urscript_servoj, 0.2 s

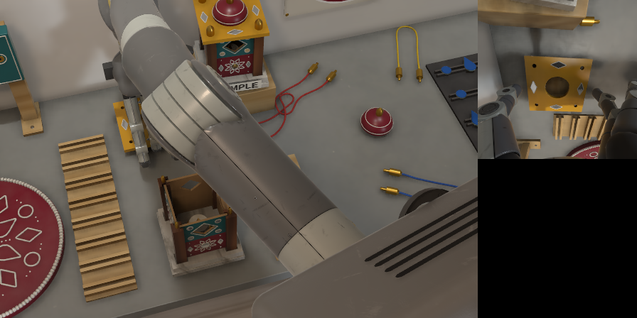R joints -24 60 -36 67 13 76 159, 749 63 869, -2 0 -100, -97 23 2, 136, tips 0 -81 176, 30 125 157, 0 79 178, -30 125 157. Torso joints 739. Base. Camera -81 334 1931, 50 -29 -82, -49 -87 1
servoj([-0.4190, 1.0451, -0.6255, 1.1616, 0.2256, 1.3284, 2.7794])
rq_move(27)
set_thumb([0.000, -0.081, 0.176])
set_index([0.030, 0.125, 0.157])
set_middle([0.000, 0.079, 0.178])
set_ring([-0.030, 0.125, 0.157])
set_torso([0.739])
set_base([0.000, 0.000, 0.0000])

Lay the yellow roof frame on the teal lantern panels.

servoj([-0.4175, 1.0563, -0.6220, 1.1615, 0.2356, 1.3143, 2.7820])
rq_move(26)
set_index([0.030, 0.124, 0.157])
set_ring([-0.030, 0.124, 0.158])
